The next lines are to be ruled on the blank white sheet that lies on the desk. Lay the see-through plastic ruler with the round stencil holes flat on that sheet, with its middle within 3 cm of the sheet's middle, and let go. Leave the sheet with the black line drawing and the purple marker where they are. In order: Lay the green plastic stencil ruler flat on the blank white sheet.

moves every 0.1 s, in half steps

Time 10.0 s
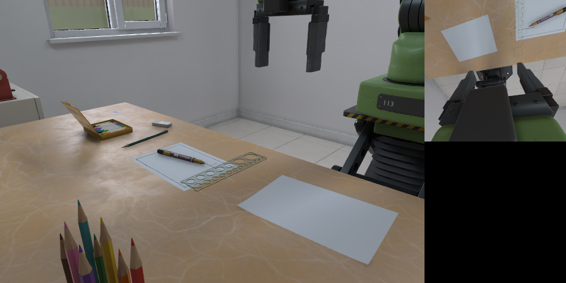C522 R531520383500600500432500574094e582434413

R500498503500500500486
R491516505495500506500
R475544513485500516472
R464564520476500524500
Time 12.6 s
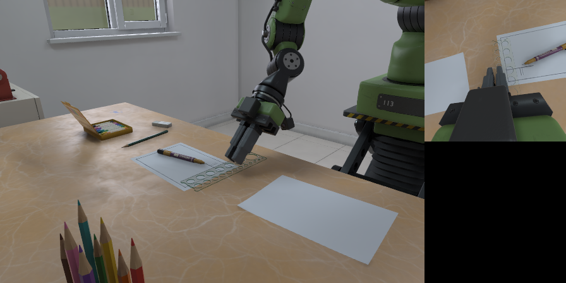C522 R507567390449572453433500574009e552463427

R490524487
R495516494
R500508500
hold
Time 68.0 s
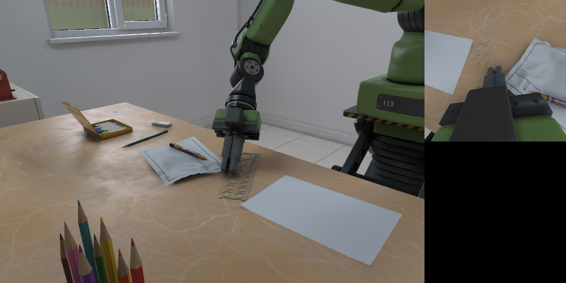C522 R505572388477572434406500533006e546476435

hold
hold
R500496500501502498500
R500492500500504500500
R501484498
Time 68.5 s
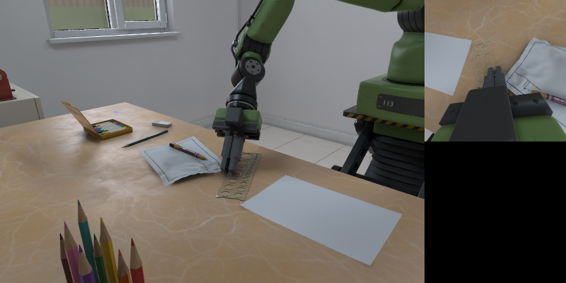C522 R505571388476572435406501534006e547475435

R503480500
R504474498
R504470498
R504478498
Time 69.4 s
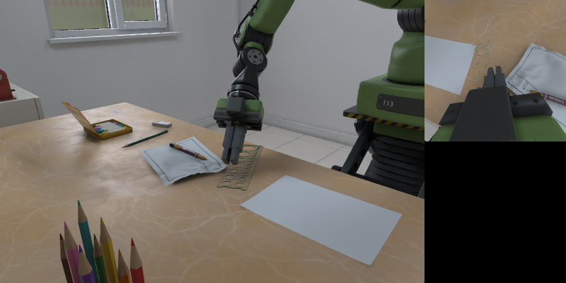C522 R507566386478572434405500531006e548470434

R544488450500460500500
R544490453500460500500
R544490453500460500500
R544490453500460500500
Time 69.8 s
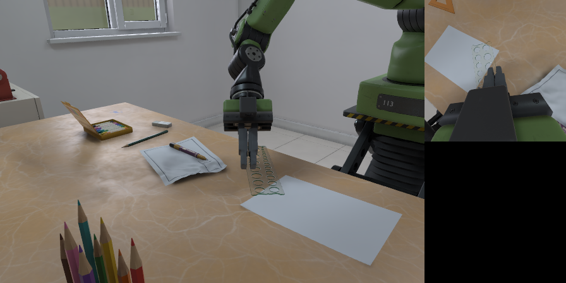C522 R516564376498572430400500503006e548471430

R544492453500460500500
R544494453500460500500
R544494453500460500500
R544496453500460500500
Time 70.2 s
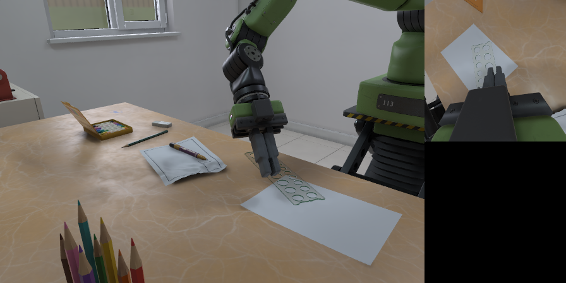C522 R524563366518572433403500474006e548475424

R546498454500460500500
R546500454500460500500
R544504456500462500500
R542510456500462500500
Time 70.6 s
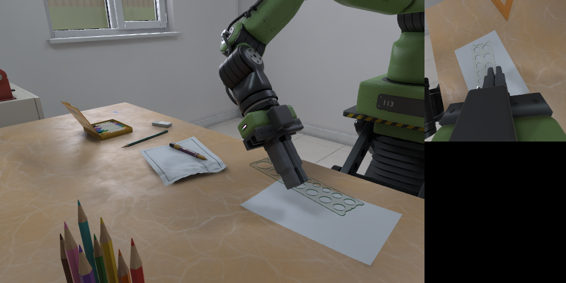C522 R533564357536572441415500448006e548481417

R539516459500466500500
R534522466500474500500
R524522476500484500500
R513520487
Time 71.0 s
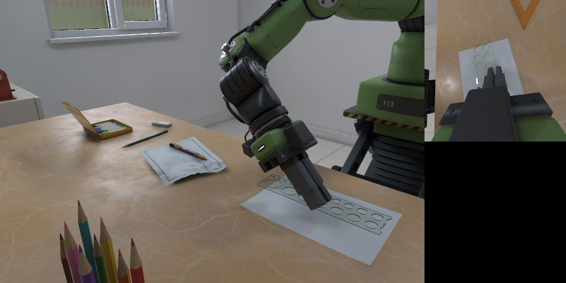C522 R540568349547572449426501432006e548491411

R506516495
R503510500
R502506501
hold
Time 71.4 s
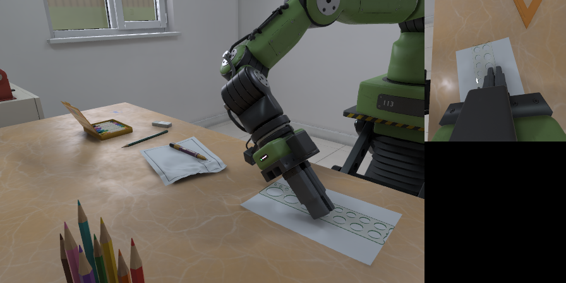C522 R541571349547572450427501432006e548493410

R502500501
hold
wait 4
R500496503
hold
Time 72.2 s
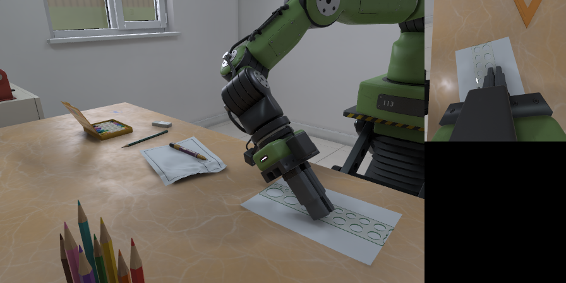C522 R541571349547572449427501432006e548493410

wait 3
R502498501500500500506
hold
hold
R502498501
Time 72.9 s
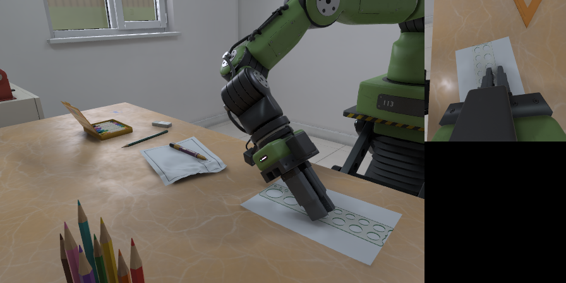C522 R541571349547572449427501432012e548493410

hold
R502494501
R500488503
R500478503500502500500
R499470507500504500500
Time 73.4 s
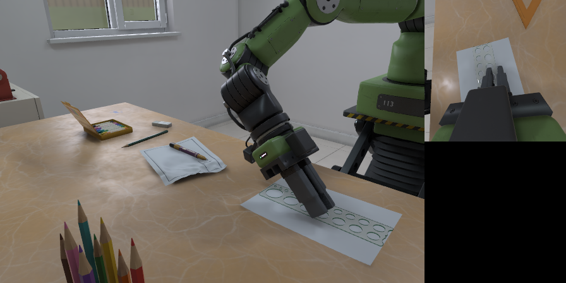C522 R540569349547572449426501433012e548492411

R493454512500512500500
R484440523500520500500
R472428539499524502500
R465430549500524500500
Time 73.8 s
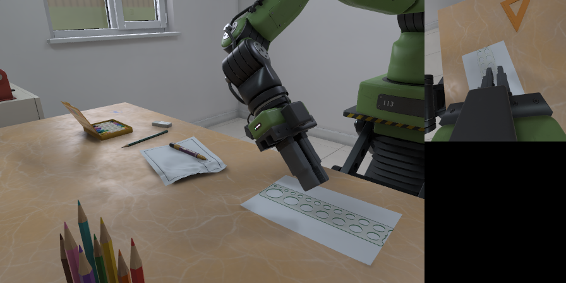C522 R538560352542572445420500440012e550478414

R475454536498516499500
R491482515
R502496501500500500500
R503498500
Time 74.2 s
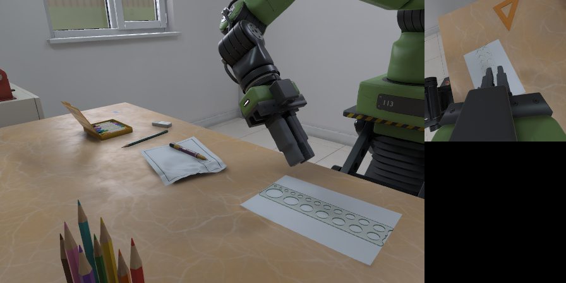C522 R534553358536572441414500448012e550473418

hold
R498498506500502500504
R477498520502516501500
R452498539502530501508
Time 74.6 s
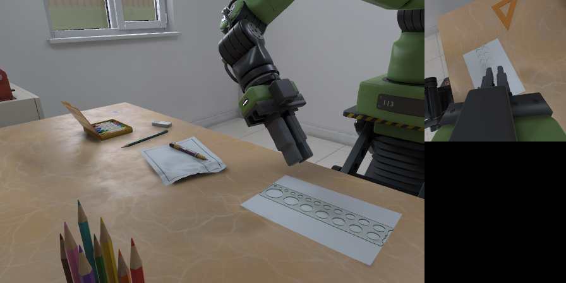C522 R533553358535572440414500449012e550472419

R439498549503536502500
R438498551504538501504
R439500549504540501500
R440500552503540502504
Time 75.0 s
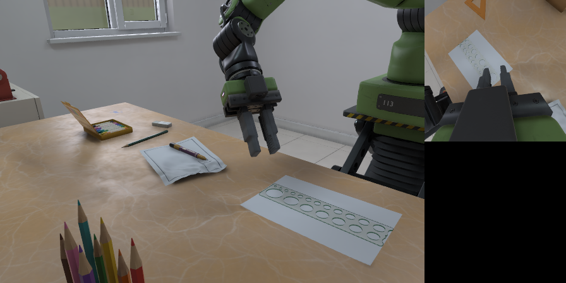C522 R521553368518574435404501474024e550469426

R440498552503538502500
R438500551504538501504
R438502551503538500500
R438502551504538501504
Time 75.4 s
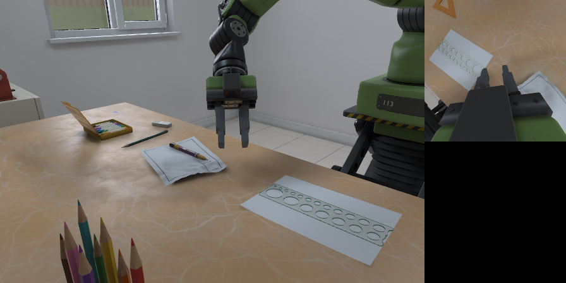C522 R506554379497576435400501504032e550467432

R440502552504538501500
R441502550504538501504
R440506552503540500500
R440508552504540498504
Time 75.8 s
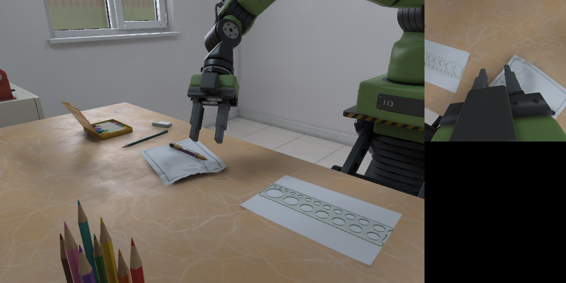C522 R493555390480578440405500532040e549468435

R440508552504538498500
R440510552503538500505
R440512552503540500500
R442516551504540498504
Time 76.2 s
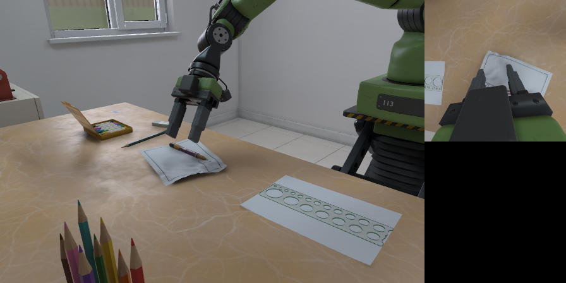C522 R480558401466579450418501557049e548471438

R444520550504538498500
R445524548504536498500
R451532543503532500500
R461538538503526500500
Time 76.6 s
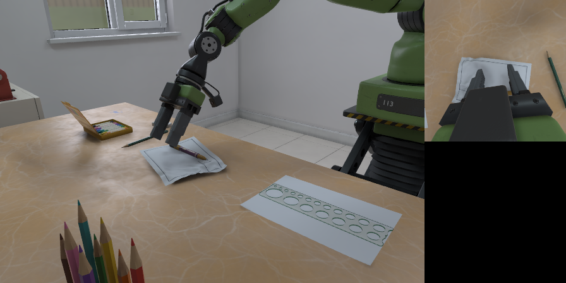C522 R469562410457581461433501574053e546478439

R473538525
R487530513500504500503
R496522505
R500514503
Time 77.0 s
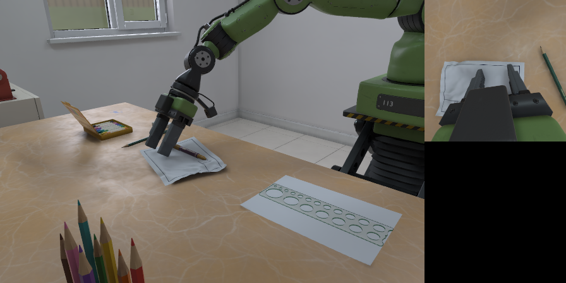C522 R464570414454582465440501580055e544487440

R502510501
R503508500
hold
R503502500502500501497
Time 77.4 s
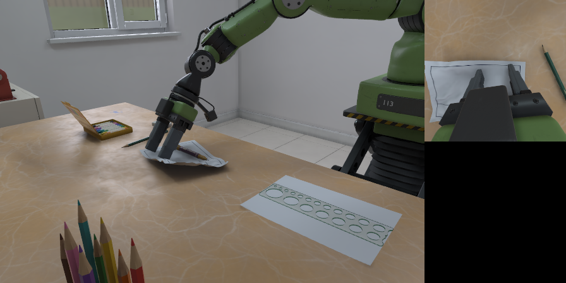C522 R464572414454582465440500580056e544488440

R501502498500500500509
hold
hold
hold
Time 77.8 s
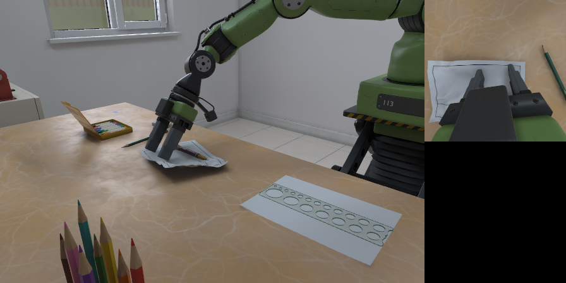C522 R464572414454581465440500580056e544488440

hold
hold
R504500498
R502500497500496500500
R502500491500494500500
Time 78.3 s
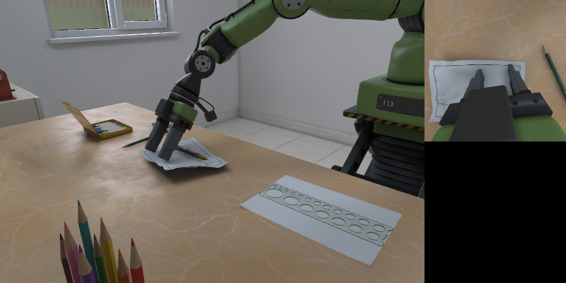C522 R464572414454581464439500579055e544488440

R503500490500492500500
R504500485500488500500
R502500484500486500500
R502500481500486500500
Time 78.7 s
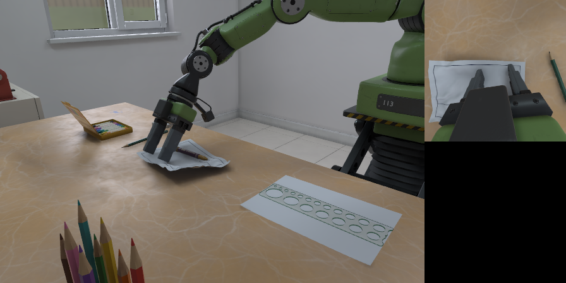C522 R464572411457581461432500574055e544491440

R502500481500486500500
R503500480500484500500
R503500480500484500500
R502500481500484500500
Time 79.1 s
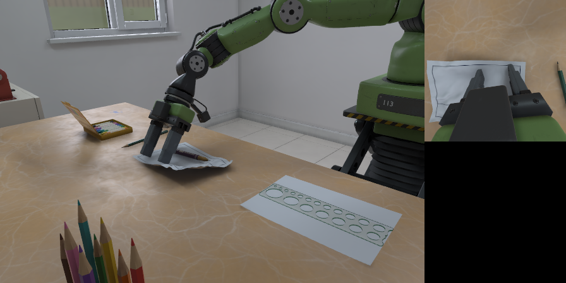C522 R464572407462581456425500566055e543496440

R502500484500486500500
R501500486500488500500
R503500487500490500500
R505500491500492500500
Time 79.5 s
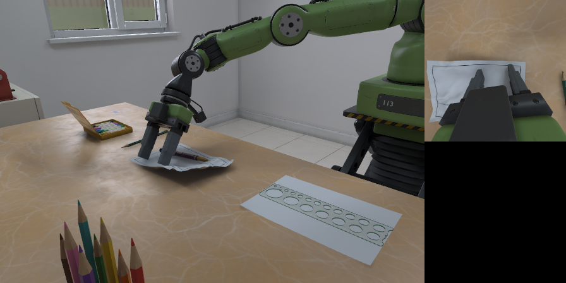C522 R464572404465581453420500560055e544504441

hold
R502500497
hold
hold
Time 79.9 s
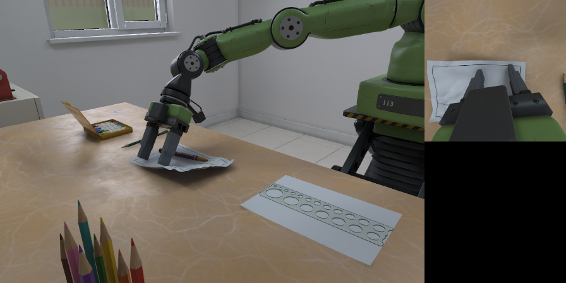C522 R464572404466581453419500559055e544506441

hold
R503496500
R504492498
R504486498
R503478500
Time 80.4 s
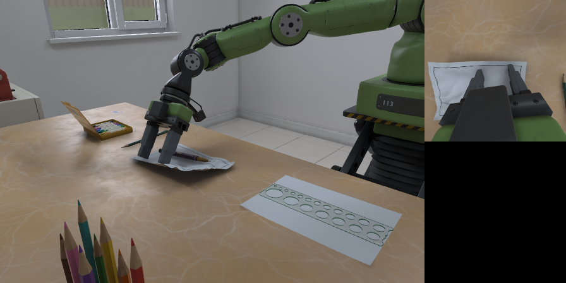C522 R464571404466581453419500559055e544504440

R504466501
R510454503500498500500
R522432504
R535414510
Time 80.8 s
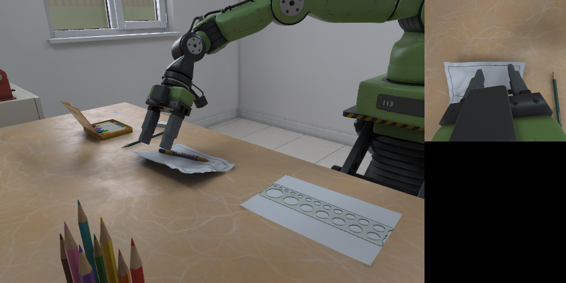C522 R466560404466581453419500558055e544492441

R553406513
R568408517
R578416520
R579428518
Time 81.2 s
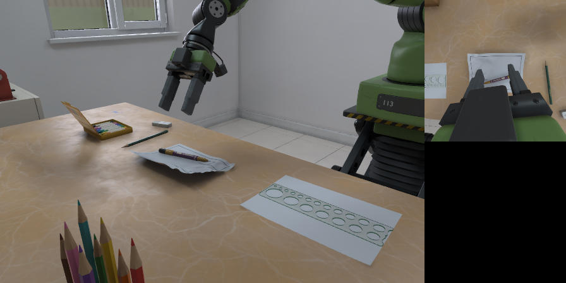C522 R480542408466581453419500559055e551464439

R553456513
R522482504
Re499502492
hold
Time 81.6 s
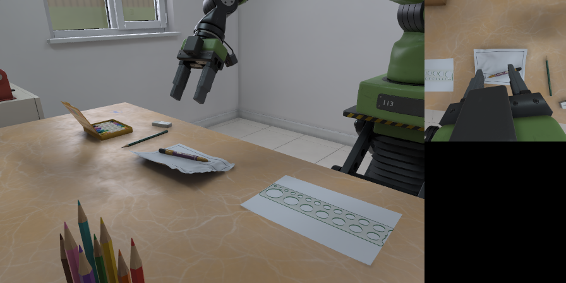C522 R484539409466581453419500558055e555456439

R503498500
hold
hold
hold
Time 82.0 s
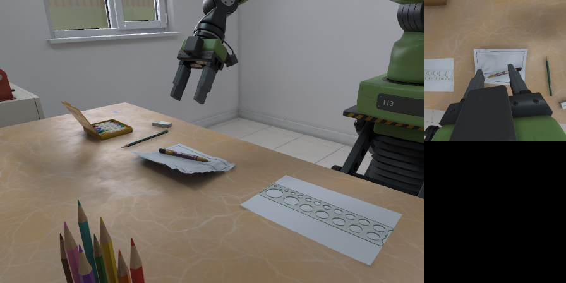C522 R484539409466581453419500558055e555456438

hold
hold
hold
hold
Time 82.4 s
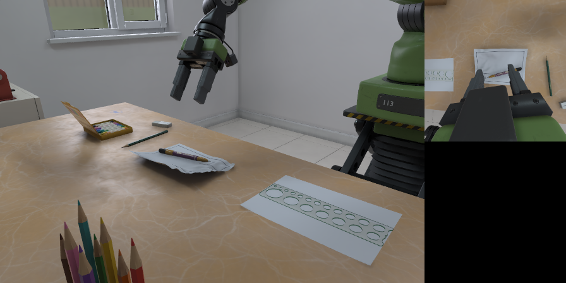C522 R484539409466581453419500558055e555456438

hold
hold
hold
hold
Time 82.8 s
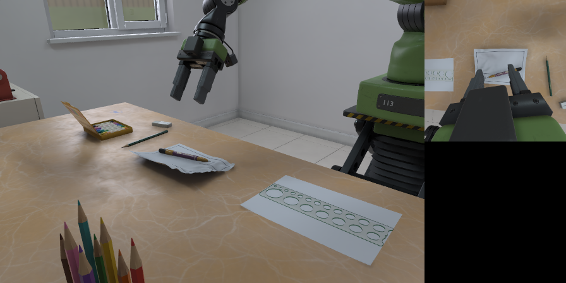C522 R484539409466581453419500558055e555456438

done
